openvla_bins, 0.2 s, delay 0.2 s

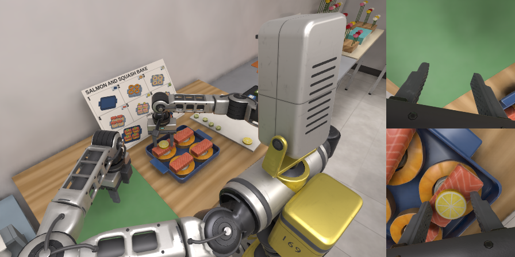R -124 63 978, -3 75 66, -100 3 -8, 56. L -227 193 735, -3 76 65, 18 -64 75, 62. Base. Camera 755, 3 -76 -65

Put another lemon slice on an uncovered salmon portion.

130 122 123 128 128 128 135 128 128 128 128 128 128 143 128 128 128
